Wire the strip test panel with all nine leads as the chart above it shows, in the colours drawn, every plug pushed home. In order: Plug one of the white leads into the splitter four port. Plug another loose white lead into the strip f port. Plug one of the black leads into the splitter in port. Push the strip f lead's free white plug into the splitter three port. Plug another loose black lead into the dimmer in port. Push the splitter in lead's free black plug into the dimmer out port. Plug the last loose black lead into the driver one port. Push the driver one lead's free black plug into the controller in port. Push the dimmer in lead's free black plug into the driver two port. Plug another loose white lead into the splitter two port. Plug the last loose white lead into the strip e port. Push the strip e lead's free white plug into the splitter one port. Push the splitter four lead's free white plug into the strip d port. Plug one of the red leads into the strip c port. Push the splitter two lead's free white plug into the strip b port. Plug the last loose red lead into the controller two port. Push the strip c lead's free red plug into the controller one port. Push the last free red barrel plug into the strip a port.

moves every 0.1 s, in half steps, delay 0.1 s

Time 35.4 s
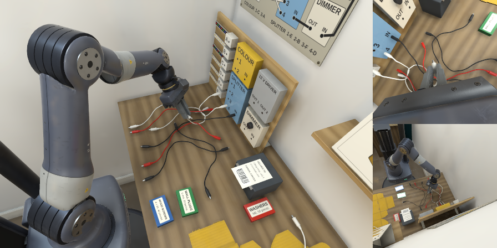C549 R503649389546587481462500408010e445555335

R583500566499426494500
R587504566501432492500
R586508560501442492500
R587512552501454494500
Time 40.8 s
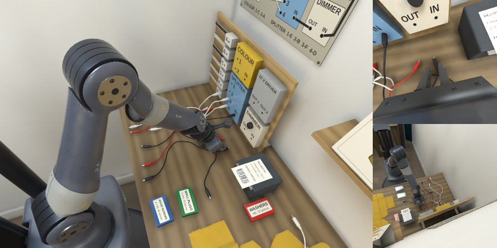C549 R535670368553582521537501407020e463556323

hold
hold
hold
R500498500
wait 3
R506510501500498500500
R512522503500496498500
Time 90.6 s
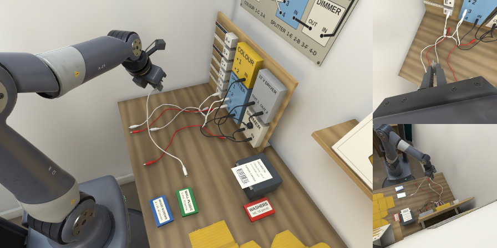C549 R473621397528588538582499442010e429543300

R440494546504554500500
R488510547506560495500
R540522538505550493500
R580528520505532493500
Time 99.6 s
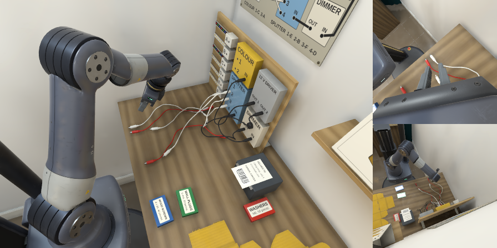C549 R456653401450587500501501600020e450558338

R469570493499456510500
R475546492498480504500
R487522493
hold
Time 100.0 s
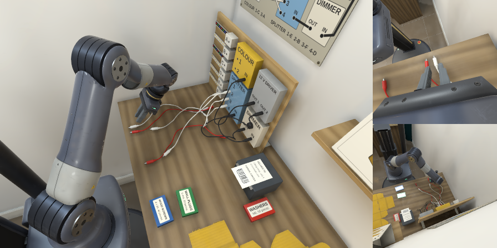C549 R449668400446582481468500595020e453568351

R500500498
hold
hold
hold
R491508495500500502500
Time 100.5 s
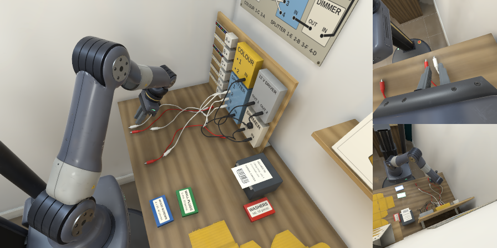C549 R449669400446582481468500595020e453568351

R485520493
R481528494502500502500
R481528494
R485524495
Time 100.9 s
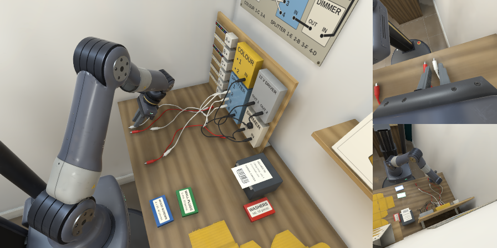C549 R446674399445582482468499595020e453569352

R492518497
R496510496
hold
R500500498
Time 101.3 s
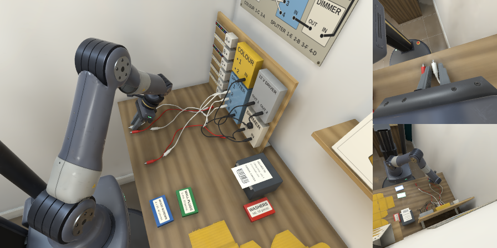C549 R444678398445582482468499595020e453571354

hold
hold
R500498498
R500498498500500500480
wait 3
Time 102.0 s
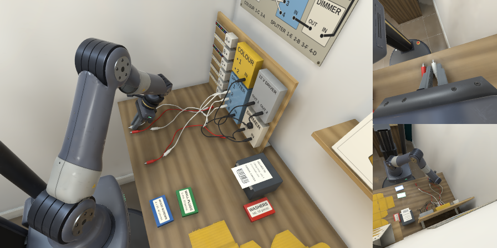C549 R444678398445582482468499595011e453571354

R498496498
R492480497500502500500
R486458497500506500500
R478436506500516500500
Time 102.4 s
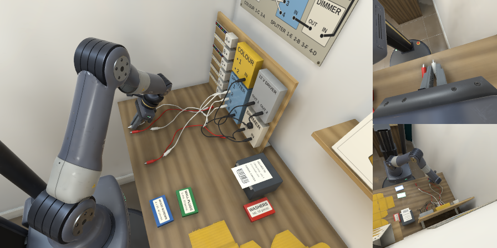C549 R444676398445581482468499595010e452570353

R474420519500526498500
R473410535502542496500
R476408546502554496500
R477404552500562496500
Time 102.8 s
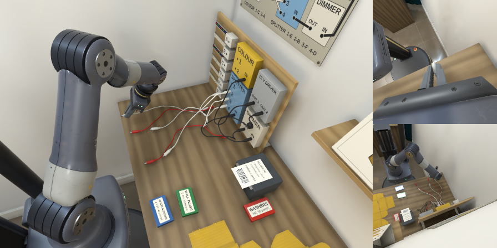C549 R439660402444583493487500599010e446561344

R479406554500562496500
R483404556500562496500
R489402555500562496500
R499404556500560498500
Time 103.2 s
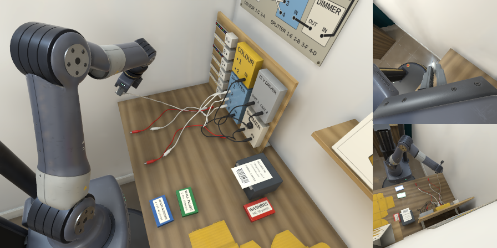C549 R434640414450585518533500594010e439553333

R509406555500558500500
R521408556500554500500
R535412553500550500500
R551414551502546502500
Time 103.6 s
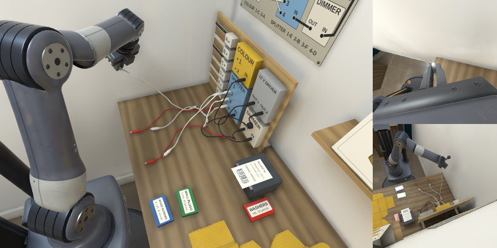C549 R436619427462585536569500572010e436550327

R563422548504542504500
R575430547506542503500
R583440544504544502500
R594452537502552500500
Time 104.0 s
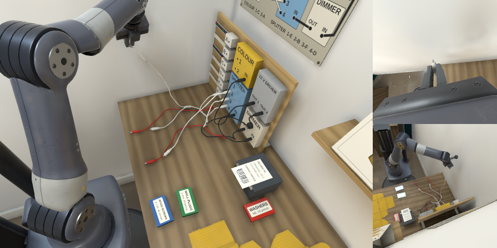C549 R449602438475584549589500545010e438551329

R602466533502560500500
R605486522500570498500
R607508510496578498500
R600532497496578500500
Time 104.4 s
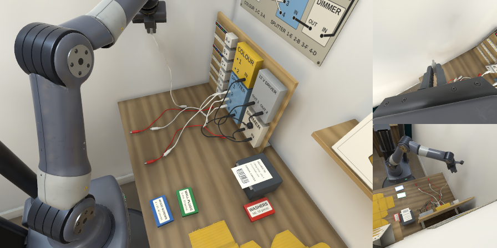C549 R470595446498584554600500502010e442554335

R597552487496576500500
R588568476498568500500
R577576469500560500500
R569582463500552498500
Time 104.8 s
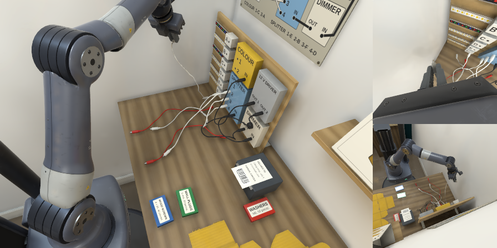C549 R491605444526585545586501449010e445557339

R563584462500546498500
R559584460502542498500
R556586458504540498500
R557586460504538496500
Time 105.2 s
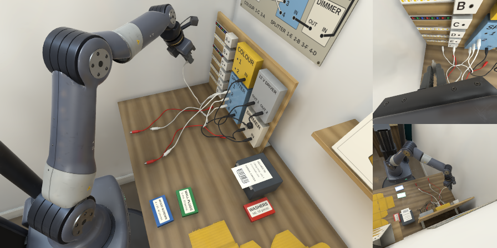C549 R506624437541585533563500422010e448559341

R561582464502536496500
R568574475500532498500
R575564487500526498500
R564542498502514498500
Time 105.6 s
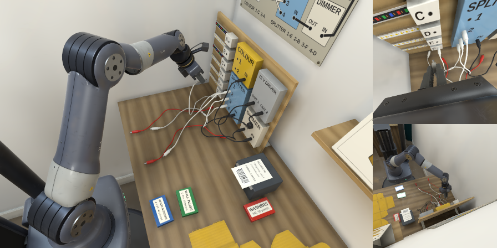C549 R519642430550584522540500408010e453565347

R543520504
R522504502500502500500
hold
hold
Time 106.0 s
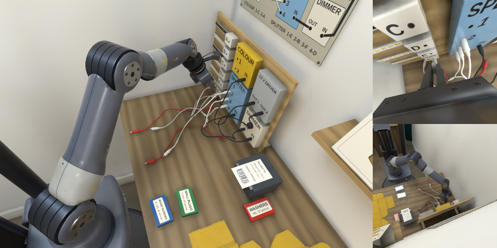C549 R530648431552583518533500406010e459571351

R498498498
hold
hold
R506498501502500500500
R512498503
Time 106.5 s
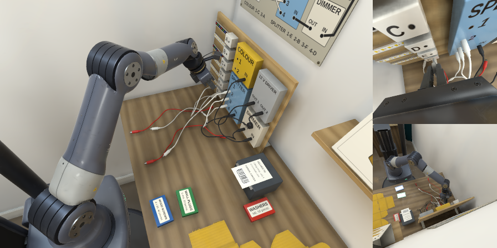C549 R530648431552583518533500406010e459571351

R514498503
R514498501
R514496501
R512496503
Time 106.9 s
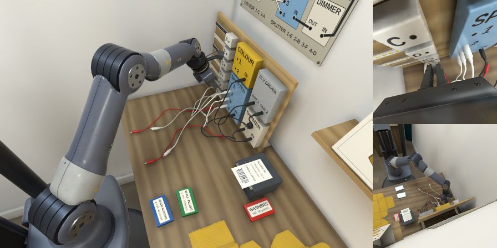C549 R533648432552583519533501406010e461573352

R514498503
R518500504
R520500504502500498500
R525502506
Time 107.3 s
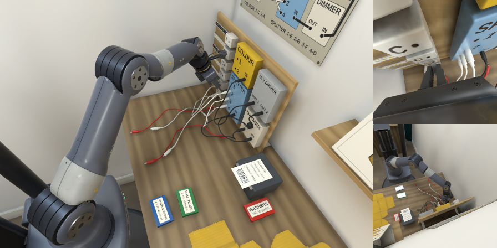C549 R535648433551584518533500406010e463575353

R520504504
R516504504
R506500501
R498496496
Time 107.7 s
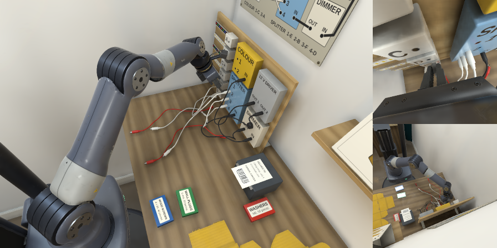C549 R536648433551584518533500406010e463576354

R496496496
hold
hold
R498496496500502500510
hold
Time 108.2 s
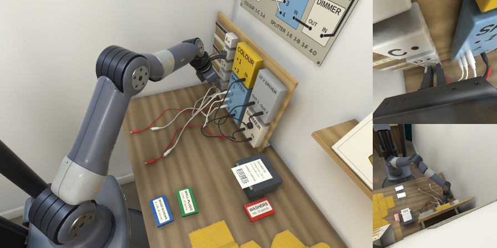C549 R536648433552583519533501406010e463575353

hold
hold
R494490497
R485476493
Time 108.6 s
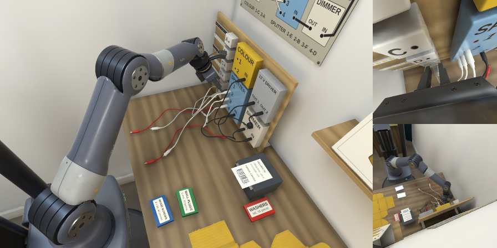C549 R536648433552583519532501405020e463575353

R474460500502504498500
R465452515501512494500
R467474535501518492500
R476524548501522490500
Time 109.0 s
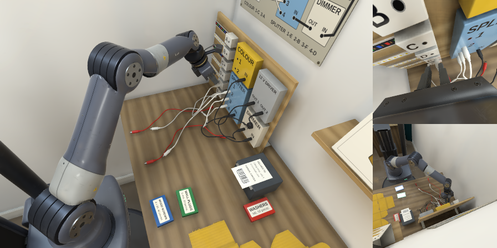C549 R531641434555582517528501404020e459572352

R487566549501522490500
R492586539501518492500
R501588528501512494500
R508588521502510496500
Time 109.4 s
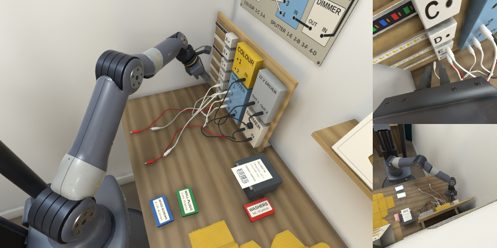C549 R527652444562578508514500401020e457585364

R515574515
R519548506500502498500
R514526501
R506510497
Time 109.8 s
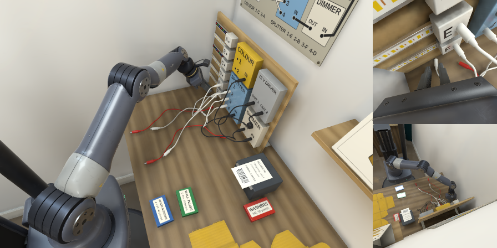C549 R530668448564577505509500400020e460598371

hold
hold
hold
hold
R506508499502502500500
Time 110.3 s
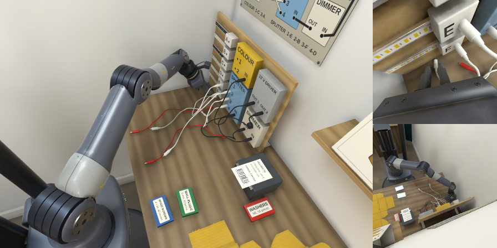C549 R531669448564577505509500400020e460599371

R514520501
R520528500
R518528498
R514524499502502502500
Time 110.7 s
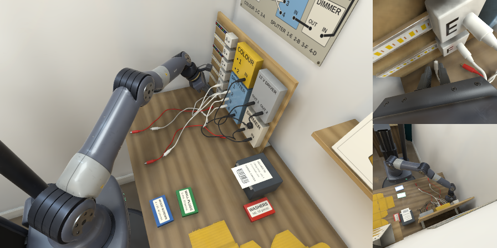C549 R534673448564577505508501400020e462603372

R508516499
R504508498500500500500
R502502498
hold
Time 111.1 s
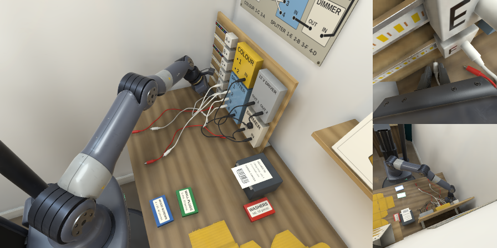C549 R536677448564577505507501400020e464607373

hold
hold
R498498498500500500480
hold
hold
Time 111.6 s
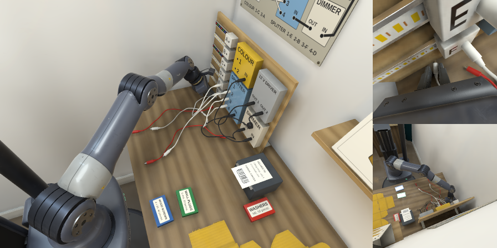C549 R536678448564577505507501400016e464607373

hold
R493490495
R479478492
R463462489
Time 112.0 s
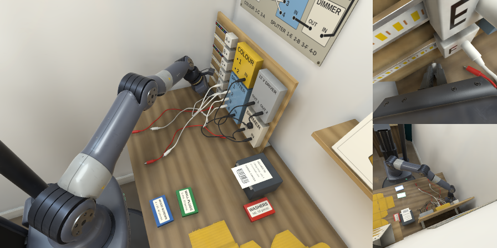C549 R536677448564577505507501400010e463606372

R451448487500498500500
R446432483500494502500
R446420483500490502500
R448410481498488502500
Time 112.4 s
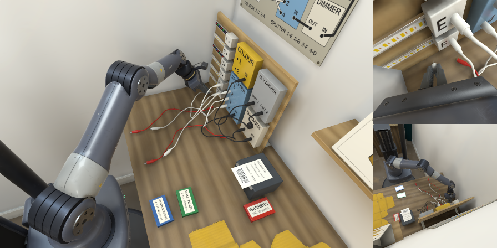C549 R526667446563577507509501400010e458592369

R450408479498486502500
R459408470498486502500
R470412457498486502500
R488422439498486502500
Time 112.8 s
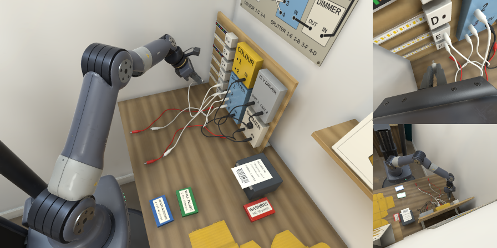C549 R516647441561578513520501402010e451575359

R511436423500488502500
R530454413500490500500
R544468411500492500500
R559478420500494500500
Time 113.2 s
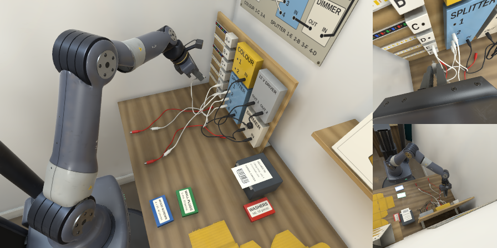C549 R517634426559578518529501404010e449560343

R574488437500496498500
R573496461500496498500
R557502485
R534502499
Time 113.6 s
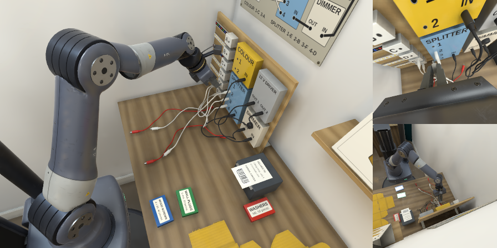C549 R532631412559578521533500406010e453557334

R514502503
hold
R500498498
hold
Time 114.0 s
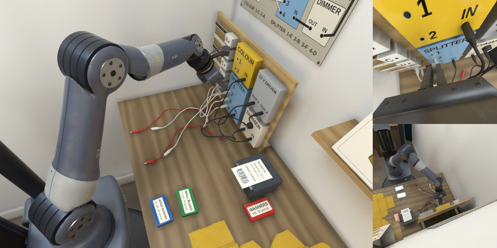C549 R536632413559578521533500406010e456559336

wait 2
R506498499
R512496503500502502500
R514498503
R514498503
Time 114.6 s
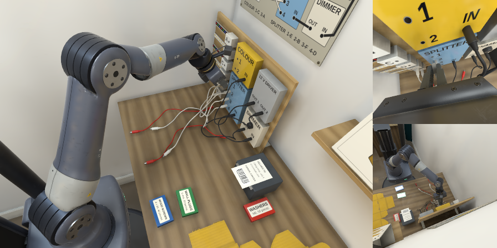C549 R538632414559578520532500405010e457559336

R514498501
R514496501
R514496501
R516498502
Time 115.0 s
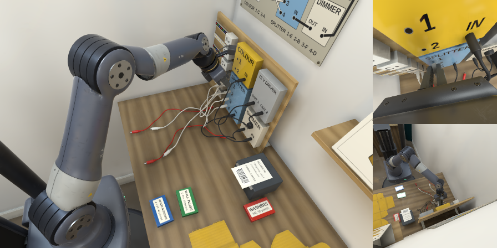C549 R541632414558579520532501405010e459561338

R520500504502500498500
R523502506
R523504506
hold
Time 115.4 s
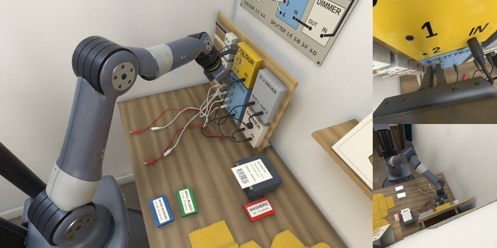C549 R543632415558579520532501405010e460562339

R504500500
R495496494
R493494495
R493494495
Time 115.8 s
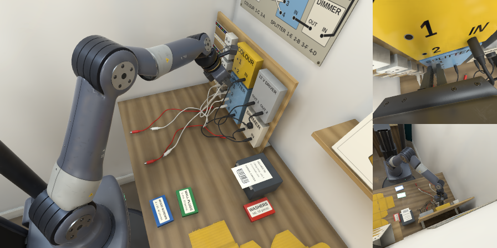C549 R543632415558578521533501405010e460562338

hold
hold
R493494495500500500510
hold
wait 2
